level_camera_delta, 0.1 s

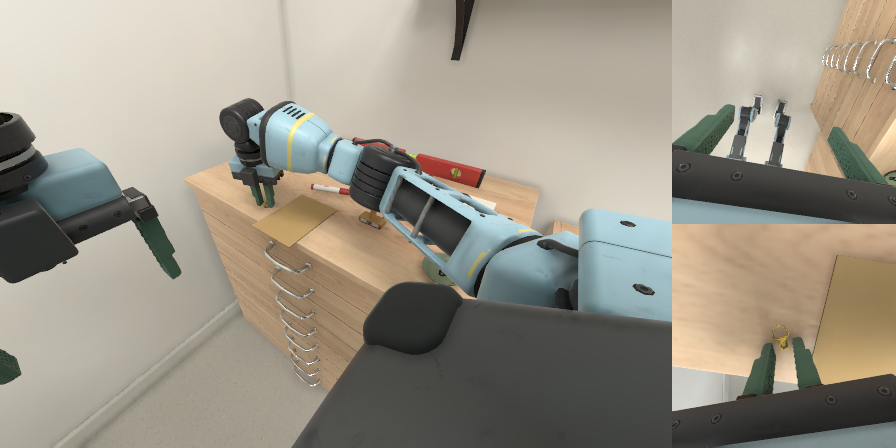R -184 360 555, 2 100 9, 96 1 -27, 22. L -207 192 129, 0 100 0, 60 0 80, 110. Camera 378, 0 62 79, 100 0 0

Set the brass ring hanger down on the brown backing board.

R499501499491499503500 L500500500
